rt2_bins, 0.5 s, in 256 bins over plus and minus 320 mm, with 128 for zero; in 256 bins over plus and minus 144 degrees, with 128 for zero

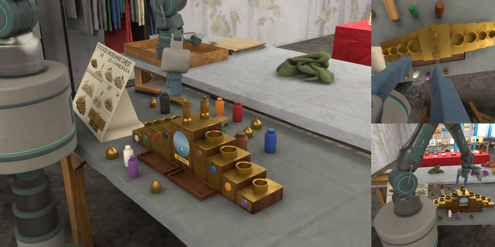R 405 -333 971, 5 4 -100, -26 -97 -5, 47. Base. Camera -51 -1373 1340, 39 84 -38, 90 -43 -3

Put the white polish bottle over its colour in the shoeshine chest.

0 108 146 109 128 120 151 123 128 128 128
